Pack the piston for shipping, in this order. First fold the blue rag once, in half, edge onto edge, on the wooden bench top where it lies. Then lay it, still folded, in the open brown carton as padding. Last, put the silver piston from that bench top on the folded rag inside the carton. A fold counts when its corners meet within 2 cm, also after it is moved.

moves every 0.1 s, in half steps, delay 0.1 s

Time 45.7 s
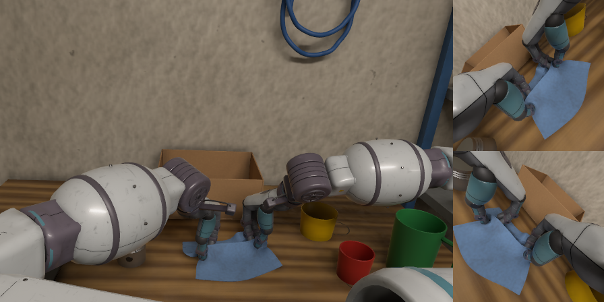C521 R529636449499600502447498585000t522551652i530571654m506569653e660573433 L498638440500600501476501403024t522464653i530420654m506419654e427575318

Lt500495499i500502499m500502499
Lt500499500i500501500m500501500
hold
Lt500497500i500502500m500502500
Lt500493498i500505499m500503499
Li500505499m500503499
Lt500495499i500504499m500503499
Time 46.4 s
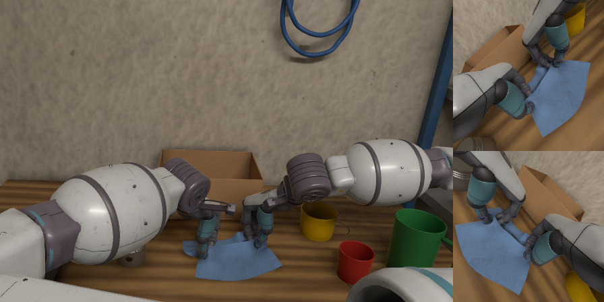C521 R529636449499600502447498585000t522551652i530571654m506569653e660573433 L498638440500600501476501403013t522457652i530425654m506423654e427575318

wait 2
Lt500498500i500502500m500501500
Lm500501500
Lt500498500i500502500
Lt500498499i500502499m500502500
Lt500497499
hold
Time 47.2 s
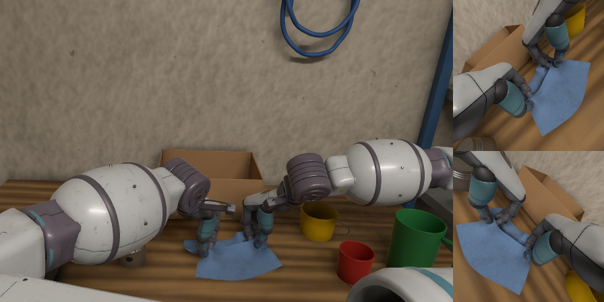C521 R529636449499600502447498585000t522551652i530571654m506569653e660573433 L498638440500600501476501403005t522453651i530429653m506426653e427575318

Li500502500
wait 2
Lm500501500
L499498501
R500490500 L497486503
R500480500 L497474506
R500474500 L497466508t501498500
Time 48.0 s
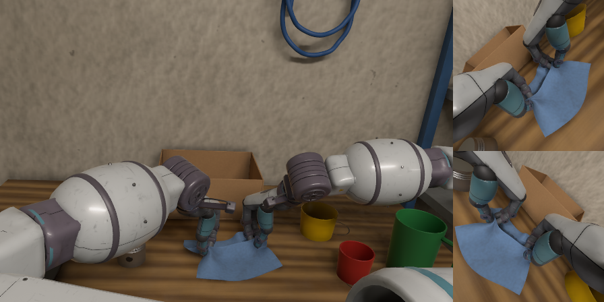C521 R529635449499600502447498585000t522551652i530571654m506569653e660573433 L498636441500600501476501403002t522452651i530430653m506428653e427575318

R500478500 L497468508
R500486500 L498480504i500502500m500501500
Lt500497499
Li500503499
Lm500501500
Li500503499
hold
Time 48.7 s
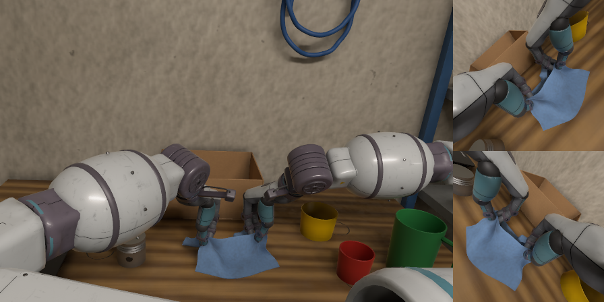C521 R529631449499600502447498585000t522551652i530571654m506569653e660571432 L497631442500600501476501403002t522452651i530430653m506429654e428573319

hold
R505484485493502498500t500508498i500493498m500498500 L502486484493500498500t501493498i500505498m500502499
R509470466486502497500t500509497i500492498 L502470468486498497500t501492498i499506498m500503499
R511454451479502495500m500498499 L504454452479496495500
R512452444476504495500t500510497i499491497m500497499 L505452445475494497500
R514448445475504494500 L505450445473494495500t501492497i500507498m500503499
R515452447475504494500 L504452446475496497500
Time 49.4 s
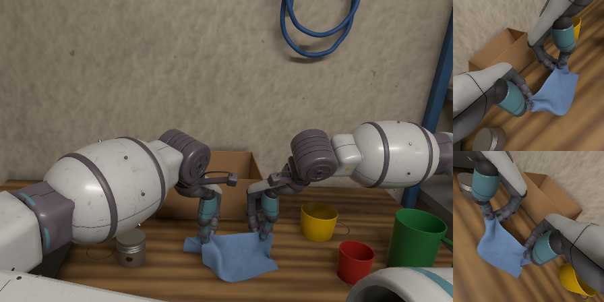C521 R531623440501599489449510585000t523552652i530571655m506568653e660567432 L498624433503599489478489403001t522451652i529429654m506430653e427572317

R512454452480502494500t500510496i500490497 L504456452480498497500t501491497
R511456454486500497500m500497499 L504458455484500498500
R509460461492500497500 L505462459489500500500
R509466466492500497500 L506466466492500500500i500508497
R506480480t500511496 L503480480
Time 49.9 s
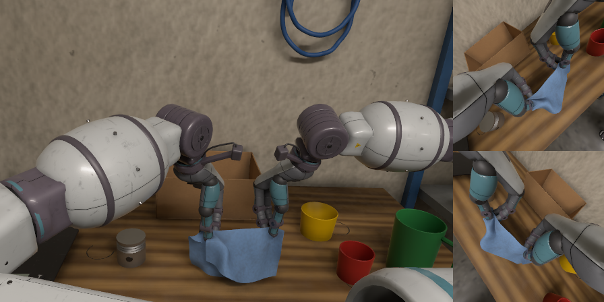C521 R534612427504597475451523584000t523551652i530571655m506567653e660562431 L500613420505596474480476405001t522451651i530429654m506430653e427571315

hold
hold
hold
L499500501
hold
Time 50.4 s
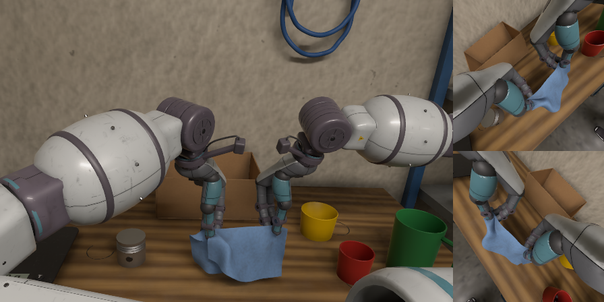C521 R535609424505596473451526583000t523551652i530571655m506567653e660560431 L500610418506596472480474406001t522451652i530430654m506430653e427571314

hold
hold
hold
hold
hold
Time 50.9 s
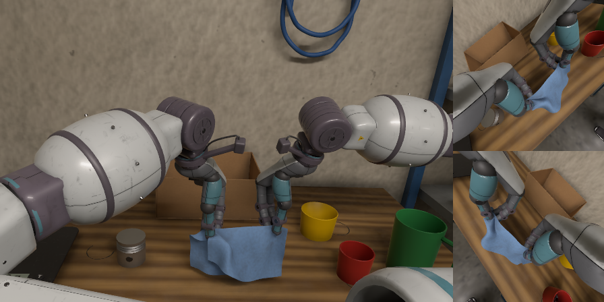C521 R535609424505596473451526583000t523551652i530571655m506567653e660560431 L500610418506596472480474406001t522451652i530430654m506430653e427571314

hold
hold
hold
hold
hold
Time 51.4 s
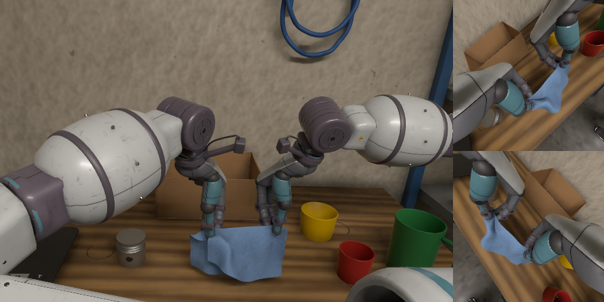C521 R535609424505596473451526583000t523551652i530571655m506567653e660560431 L500610418506596472480474406001t522451652i530430654m506430653e427571314

hold
hold
hold
hold
hold
R498516510e499502501 L496516510
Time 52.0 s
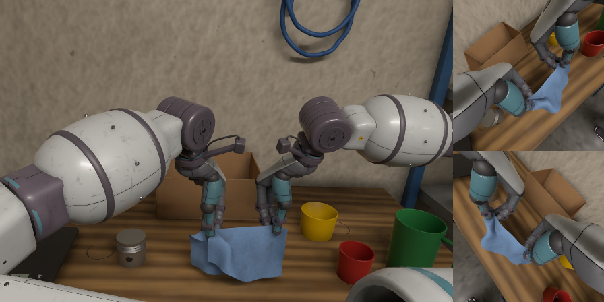C521 R535609424505596473451526583000t523551652i530571655m506567653e660560431 L500610418506596472480474406001t522451652i530430654m506430653e427571314

R495530521 L494528523e500504514
R494536537 L491536537499500499500
R492534549497500500500 L489534546497500500500
R490530556 L489530555
R492530555 L489528555499500501500
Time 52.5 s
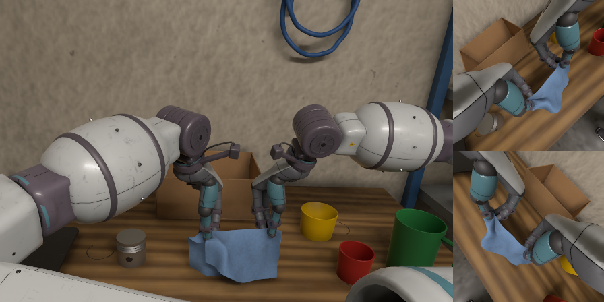C521 R533615432505596471451527583000t523551652i530571655m506567653e659563432 L499616425506595471480473406001t522451652i530430654m506430653e428570318

R493532554499500499500 L488532553497500500500
R492534552497500500500 L486534552
R492540552497500500500 L486540552497500500500
R492542549497502500500 L489540549497500500500
R493542545 L491542545
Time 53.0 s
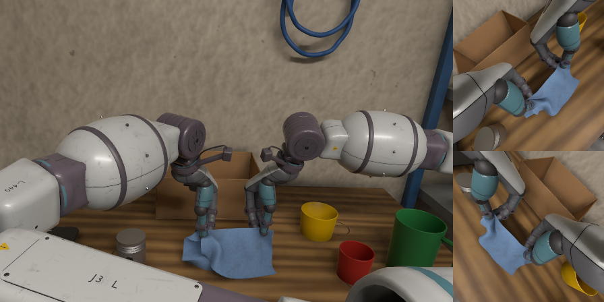C521 R531623444506595469451530582000t523551652i530571655m506567653e657570433 L496624438506595468479470407001t522451652i530430654m506430653e430566329

R494540539499500499500 L489540538499498499500
R495540535 L491538534e505508526
R494538534500500500500 L491538531
R497538531 L492538530501500501500
R498534527 L494534525
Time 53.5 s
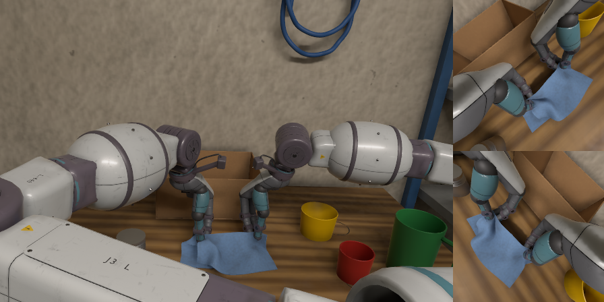C521 R529633453506594467451531581000t523551652i530571655m506567654e654576433 L495633447507594467480469407001t522451652i530430654m506430653e432566338

R501524518 L495524515
R500510508
hold
hold
hold
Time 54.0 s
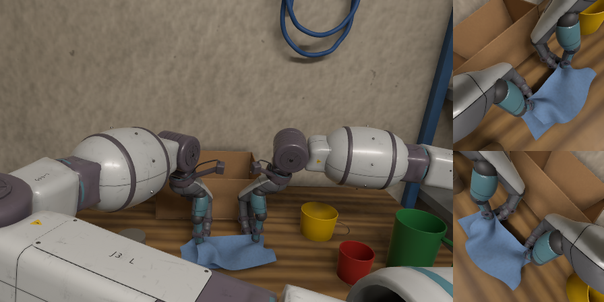C521 R528636456506594467451531582000t523551652i530571655m506567654e653578433 L494637449507594467480469407001t522451652i530429654m506430653e433566341

hold
L499502501
R501502501504500502500 L497502500504500502500
R503502500510500502500 L499502499511498503500
R506502497518502502500 L499502496518498505500
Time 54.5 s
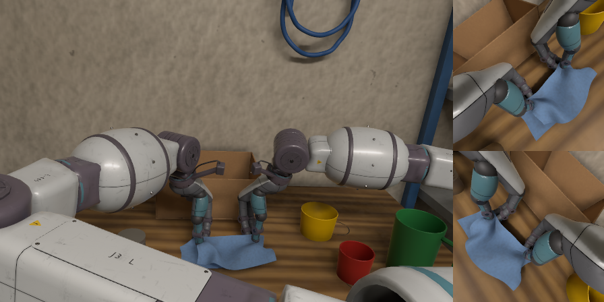C521 R528636456505595469451529582000t523551652i530571655m506567654e653578433 L494637449507595469480470407001t522451652i530429654m506430653e433566340

R506502494524502505500 L499502493523496506500
R506504494524502505500i499490496 L497502491523496506500
R506504497520502503500 L497502494520496506500
R504504496514502500500t500509497i499491497m500499499e510486499 L497504494514498503500t500493498i499507498
R506504494t500501499i500496498m500503500 L496504490t500499500i499502499m500499500
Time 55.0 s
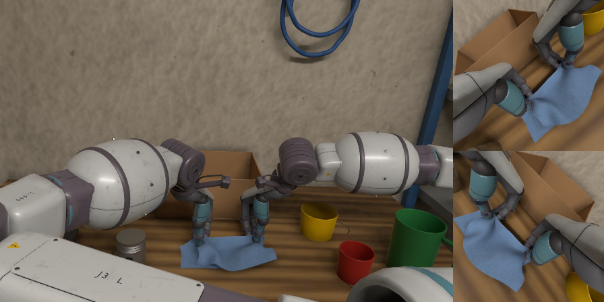C521 R529636455502599486452513587000t523551652i530571655m506567653e657576433 L494637449503599485484486402001t522451651i530429654m506430654e430569332

R507504493503500500500t499495501i500499500m500504501 L495502489t499506501i500497500m500495501
R509502495t499489501i500504500m500508501 L496502490t499512502i500492501m500491501
R507500493t499492501i500502500m500504501 L497502491t499509502i500495501m500496501
R506500492t499491500i500505500m500505500 L499500490t500507500i500495500m500495500
R503500494t500492500i500507500m500506500 Lt500507500i500494500m500494500
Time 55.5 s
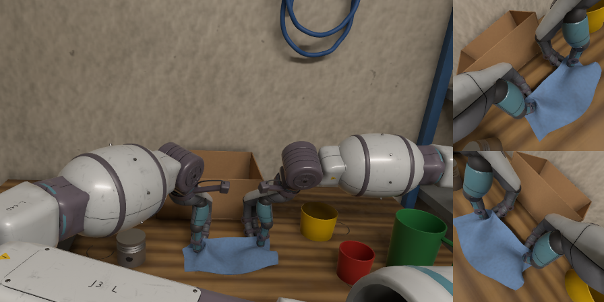C521 R530637453502599488452511587011t521542653i530574655m506574654e658575433 L493637446503599487484488402017t521461653i530423655m506423655e429570328

Rt500491500i500509500m500509500 L499498496
R500500500 L500500500
R500500500
hold
hold
